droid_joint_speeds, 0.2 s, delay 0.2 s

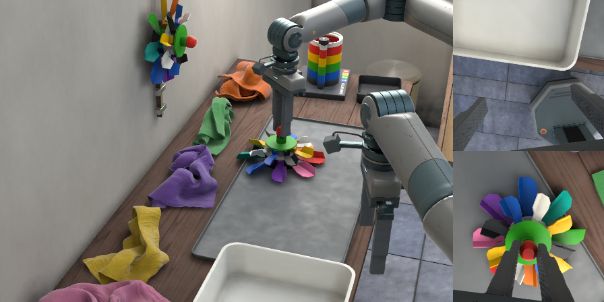R joints 102 56 -107 93 -84 83 5, 625 -411 103, 0 0 -100, 52 -86 0, 26. L joints 100 49 -80 122 -75 101 -105, 492 231 227, 0 0 -100, 0 -100 0, 128. Torso joints 621. Camera 720 1313 1048, 2 -86 -51, -100 -3 0

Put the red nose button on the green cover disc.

[-0.07, 0.00, -0.01, -0.01, -0.04, -0.06, 0.00, 1.00, 0.00, -0.01, 0.00, -0.01, 0.00, 0.00, -0.01, 0.00, 0.000]
